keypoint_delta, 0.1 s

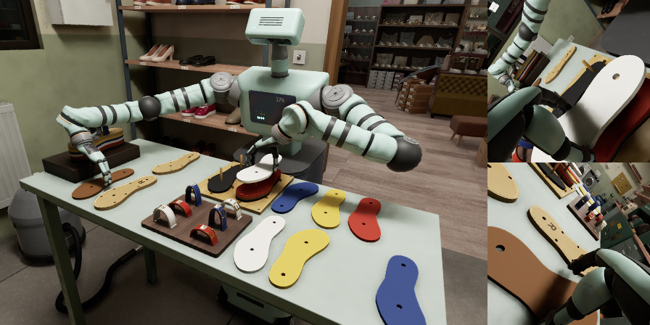R -449 447 876, -2 100 -4, 80 -1 -60, 81, tips 13 -8 104, 18 86 105, 3 86 105. L 72 384 865, -4 100 -3, 88 2 -48, 64, tips 13 0 104, 17 -76 105, 3 -79 105. Base. Camera 473, 1 40 92, 100 -3 0

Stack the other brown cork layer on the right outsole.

R501500500t500501500i500500500m500500500 L501500498487500508512501494t500487501i500507501m500505500 B500500500
